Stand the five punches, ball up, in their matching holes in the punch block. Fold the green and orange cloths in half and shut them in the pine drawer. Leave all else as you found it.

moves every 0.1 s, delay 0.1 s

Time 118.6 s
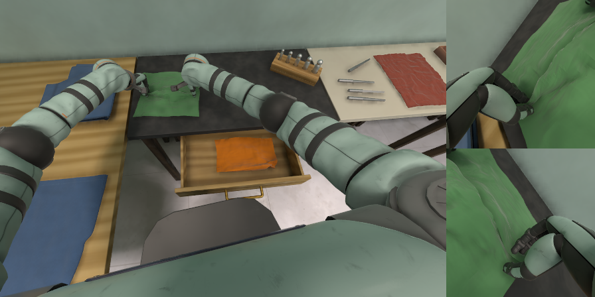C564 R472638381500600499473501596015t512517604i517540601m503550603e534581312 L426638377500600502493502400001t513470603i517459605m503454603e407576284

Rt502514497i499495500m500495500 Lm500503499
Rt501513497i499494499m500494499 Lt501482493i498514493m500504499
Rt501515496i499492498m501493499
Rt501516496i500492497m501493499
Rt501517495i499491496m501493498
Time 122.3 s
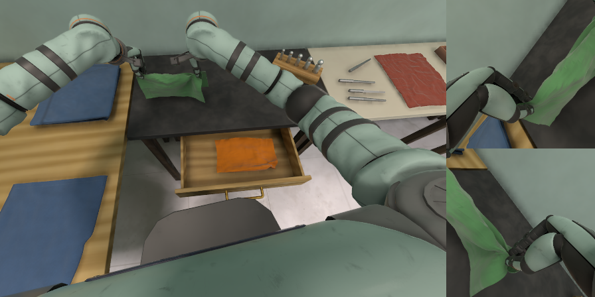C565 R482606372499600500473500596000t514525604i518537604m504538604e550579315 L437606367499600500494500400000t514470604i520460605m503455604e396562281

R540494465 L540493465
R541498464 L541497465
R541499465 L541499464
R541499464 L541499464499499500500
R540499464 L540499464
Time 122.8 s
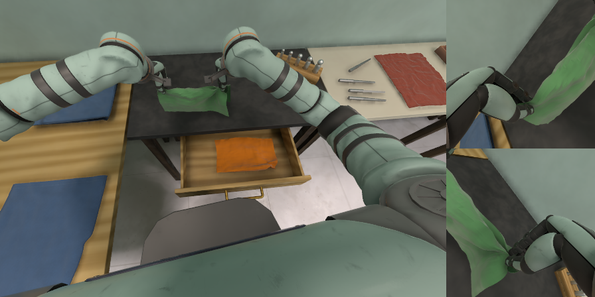C565 R503603353499600501473499596000t514525604i518537604m504538604e573588308 L458604348499600500494500400000t514470604i520460605m503455604e395562281

R540501465 L540500464
R539506466 L539506466500500500500
R536514469499501499500 L536514470
R526529480 L526529480
R514543492 L513543492
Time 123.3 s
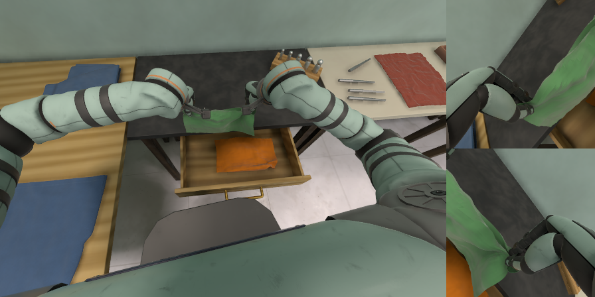C565 R524608336500600501473499596000t514525604i518537604m504538604e595591294 L479609331499600501495501400000t514470604i520460605m503455604e404566287

R504550500 L504549500
R500550500 L499550501e506524490
R501547489 L499547490e503523488
R502543476 L501543476e501526485
R503539467 L503540467e501527482
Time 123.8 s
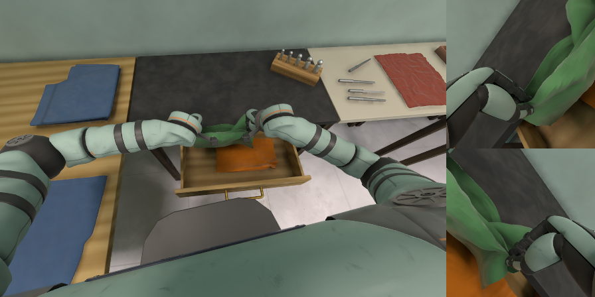C565 R527636332500600499474501596000t514525604i518537604m504538604e600600279 L481636327499600500495500400000t514470604i520460605m503455604e409581282

R504536463 L503536463e501525481
R504534463 L503534464e502523481
R503531466 L503532466e503521482
R503523473 L502523473
R502514481 L501514481
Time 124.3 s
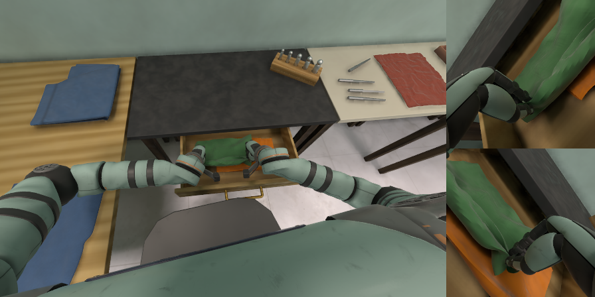C565 R529655314500600500474500596000t514525604i518537604m504538604e603605263 L483656309499600500495500400000t514470604i520460605m503455604e410595272

R500506490 L500507490
R500501496 L500501497
R500499499
hold
L499498499500499500500
hold
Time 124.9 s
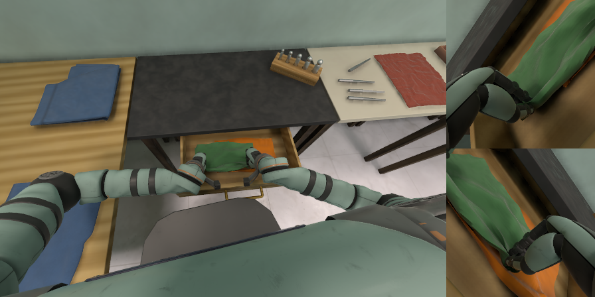C565 R529658310500600500474500596000t514525604i518537604m504538604e603606258 L484659305499600500495500400000t514470604i520460605m503455604e411598269

R499499500
hold
hold
hold
R500499496t500511497i499497499m500501500 L500499497t500491497i497506497m500500499
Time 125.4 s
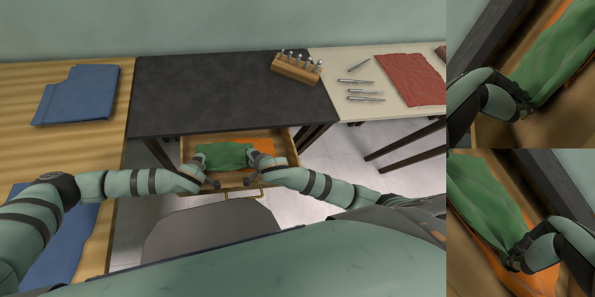C565 R529658310500600500474500596000t514525604i518537604m504538604e603606258 L483659305499600500496500400000t514470604i520460605m503455604e411598268

R500499493t499501499i501511502m499512502 L501500494t500502500i498494501m500491501
R500499492t499490500i501525503m500522502 L501500491t499515501i499480502m500485501
R500498491t499485501i500528502m500523501 L500498490t500519501i499475501m500483501
R501496491m500515499 L500496491t500517500i499479499m500485500
R501494491t500493500i500512498m500511499 L501495492
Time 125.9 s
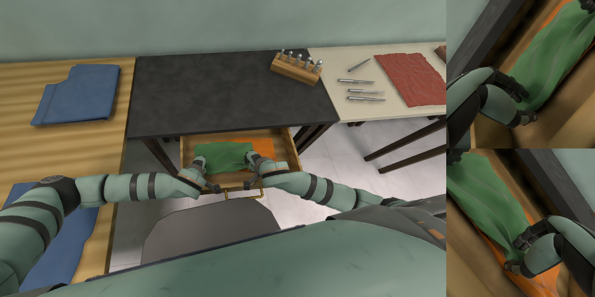C565 R529658307500600500474500596031t513516605i518560607m503559606e604606256 L484659302499600500496500400031t513483605i519440607m503439605e410600267

R500490493i500505499 L501490493t500504499e498498501
R500485495e503497501 L500485494t500501500
R500483496t500499500 L500482496
R500482498 L500482498
R500485499 L500486499
